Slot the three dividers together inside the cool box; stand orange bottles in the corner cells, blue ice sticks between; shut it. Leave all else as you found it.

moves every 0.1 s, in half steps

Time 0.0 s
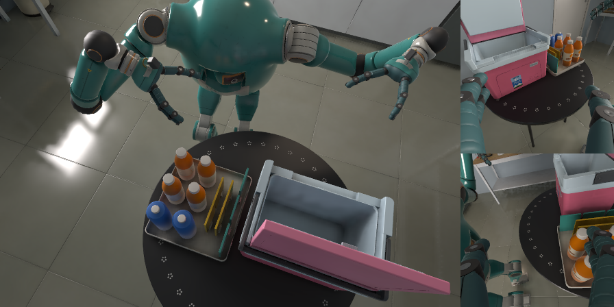C563 R473647370583553481471513405126t500425646i512574647m488574647e386679390 L603647373428534439439510578126t500575645i512426647m488426647e630690446

Lt500499500i500501500m500501500
L500498500t500491500i500509500m500509500
L500496500t500488500i500512500m500512500
L500496500t500489500i500511500m500511500
Lt500492500i500511500m500511500
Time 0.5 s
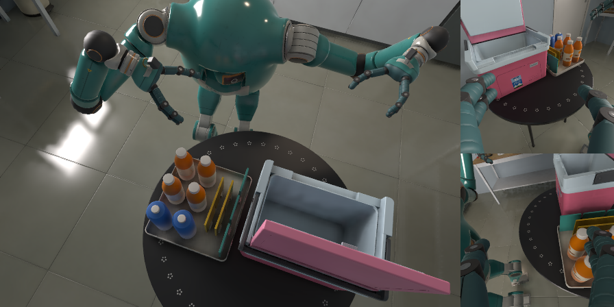C563 R473647370583553481471513405126t500425646i512574647m488574647e386679390 L603647373428535439439510578109t500564646i512438647m488438647e630690446

Lt500493500i500511500m500511500
Lt500494500i500511500m500511500
Lt500494500i500511500m500511500
R500498500 L500498500t500494500i500511500m500511500
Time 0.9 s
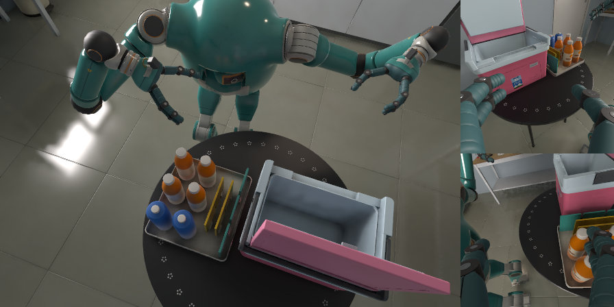C563 R473647370583553482471513405126t500425646i512574647m488574647e386679390 L603647373428534439439510578088t500556646i512451647m488451647e630690446

R500488500e481476514 L500488500t500493500i500511500m500511500e499498487
R501474503e468450526 L499474502t500492500i500511500m500511500e499490476
R499462502e468434530 L499462502498500499500t500491500i500512500m500512500e499478476
R499450502498500499500e472426525 L500452500t500491500i500512500m500512500e501468477
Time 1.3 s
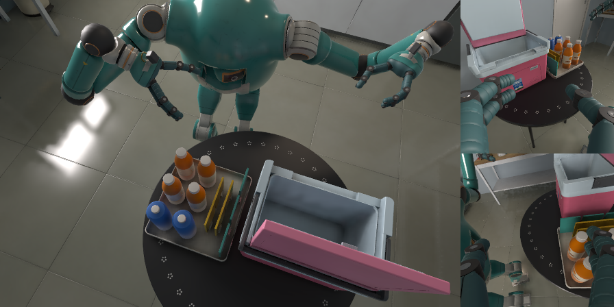C563 R473642370583553481470513405126t500425646i512574647m488574647e381669394 L603641374428534439439511578065t500547646i512464647m488464647e630687442

R502444501e478422521 L500446500t500491500i500512500m500512500e504460476
R502448501e486430518 L502448501t500490500i500513500m500513500e502460479
R499454502e490440520 L502456501t500488500i500512500m500512500e500464485
R499458502e492446520 L499460502499500502500t500488500i500506500m500506500e498468490
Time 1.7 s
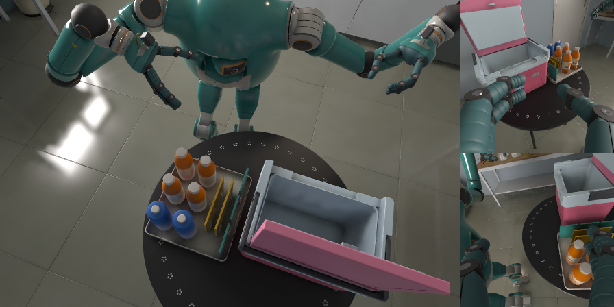C563 R473630370583553481470512405126t500425646i512574647m488574647e378654399 L604630374428534439439511578039t500534646i512479647m488479647e631678437

R500460500497500501500e494446519 L499460502t500487499i500505499m500505499e498466490
R502458501e494446519 L500460500t500490499i500502499m500502499e498464490
R500460500500500500500e495446522 L500460500t500495498i500506498m500506498e498462490
R500460500e494446526 L500460500t500490496i500510497m500510497e498462490
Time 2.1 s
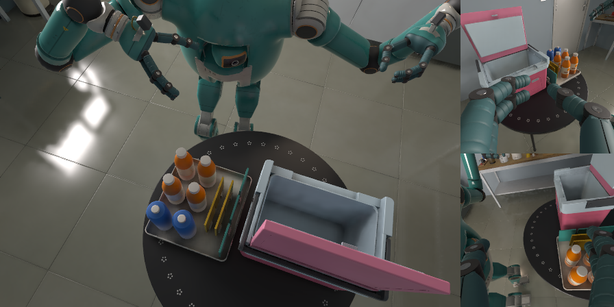C563 R474621371583553480470511405126t500425646i512574647m488574647e376642403 L603621374428533439439511578021t500522645i512484646m488484646e631670435

R500464500e496448526 L501464498t500496501i500500501m500500501e496464490
R499474497502500501500e497456529 L499472497503500499500t500495500i500501500m500501500e492470492
R500490496503500499500e497468529 L500488496t500503502i500495502m500495502e489480495
R500502496503500499500e497488518 L500500496503500499500t500501501e493494497
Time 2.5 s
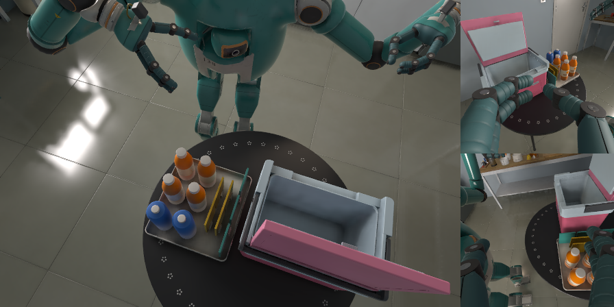C563 R474615370583553481471512405126t500425646i512574647m488574647e376632410 L603615374428534439439511578013t500517645i512486646m488486646e629664433

hold
hold
hold
hold
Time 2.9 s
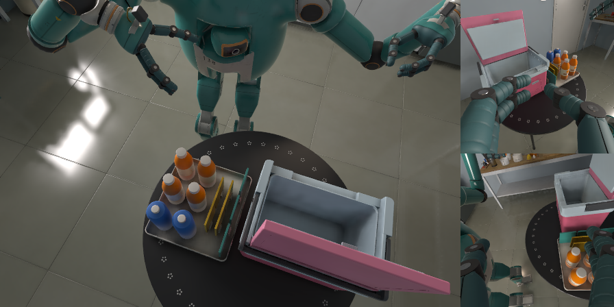C563 R473616370583553481471513405126t500425646i512574647m488574647e375632410 L603615373428535440439510578017t500518646i512484647m488484647e629664433

B501502497
B507507485
B515515468
B521521455
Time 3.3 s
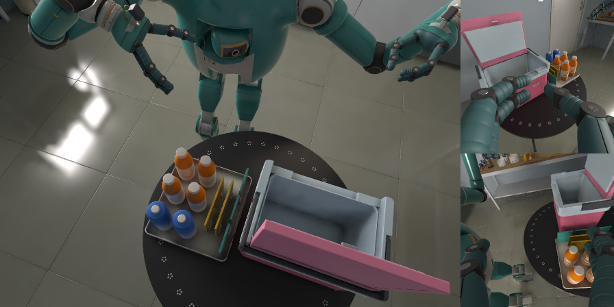C563 R471616369582552477466513407126t500425646i512574647m488574647e376632413 L601615366426534443443511581017t500518646i512484647m488484647e630664424

B521522454
B517517464
B508509482
hold
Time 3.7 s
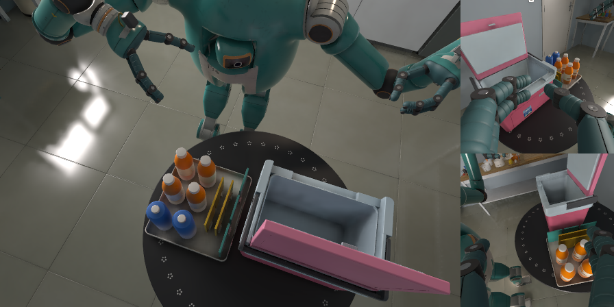C563 R469616362579553469456513411126t500425646i512574647m488574647e378632418 L598616346420535452452510587017t500518646i512484647m488484647e632664402

hold
hold
hold
hold
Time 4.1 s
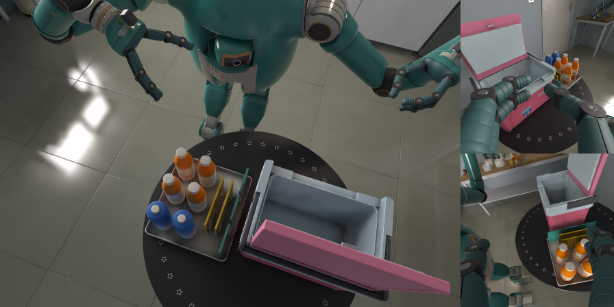C563 R469616364579553469457513411126t500425646i512574647m488574647e378632418 L598615347420535451451510587017t500518646i512484647m488484647e632664403

hold
hold
R490512494498508499500 L486504488503500497500e509492510
R476528484497516501500 L468510472507502494500e515480515
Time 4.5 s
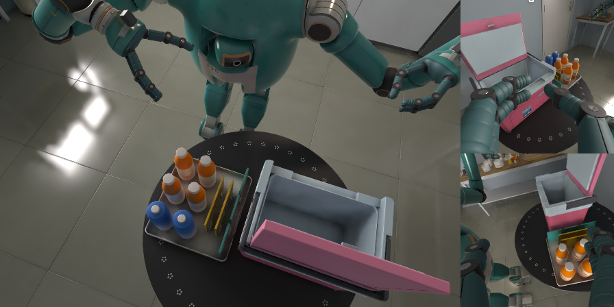C563 R468617363579552467455513412126t500425646i512574647m488574647e377633419 L597616346420536451451510587017t500518646i512484647m488484647e632663403

R459546474496526500500 L448516454508504490500e516474498
R445558466494534500500 L431520441512504488500e512472472
R436572462493540501500 L416528430514502486500
R429572462492542503500 L405528426515500485500
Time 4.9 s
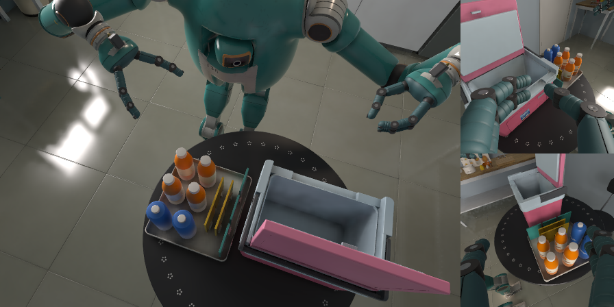C563 R456629356568551447435509425126t500425646i512574647m488574647e374638434 L582621334422547457455506589017t500518646i512484647m488484647e635657398

R426574465493540501500 L399530430513496484500
R421572467491540501500 L396532433511494485500
R416570472493540501500 L393534436510490487500
R416566478493538501500 L393534440507488488500e490438431
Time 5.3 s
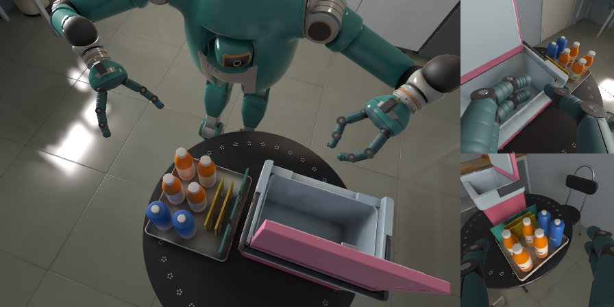C563 R439645349548548427415504447126t500425646i512574647m488574647e374645450 L559628320430559460452503588017t500518646i512484647m488484647e636644385

R419566486493536501500e518548560 L396532448505486489500e481440427
R425562493494534500500 L402528455504486491500e476438427
R432556502494532500500 L410526460504484491500e469442429
R436550508495530502500 L415520465503482493500e455458425
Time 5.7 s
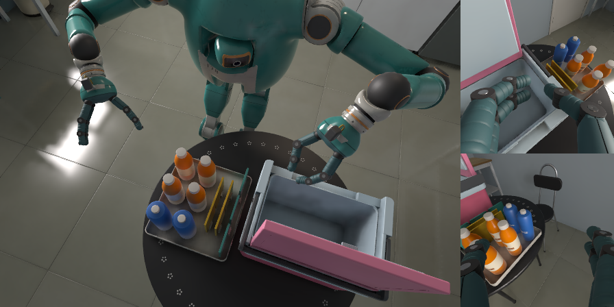C563 R422659347528544415405502470126t500425646i512574647m488574647e379656463 L538636310440567456443503582017t500518646i512484647m488484647e631630369

R439550511495530502500 L416518467503482493500e439476418
R439554516496530500500 L411518474504474491500
R437550521496530500500 L408512481502462490500
R432552528493532501500 L401510487503454488500
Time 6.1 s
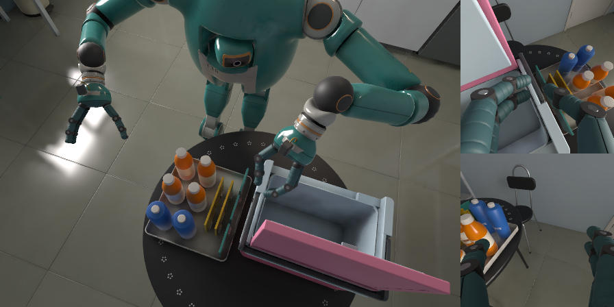C563 R408670351508541409400500492126t500425646i512574647m488574647e387666474 L519640304455572447428506569017t500518646i512484647m488484647e612628350

R425558538493536501500 L396516489505444487500
R424558546493540501500 L402528490504442486500e335488429
R431552547494538500500 L429548483502458490500e384490462
R441544543496532500500 L462560477502474494500e442496484
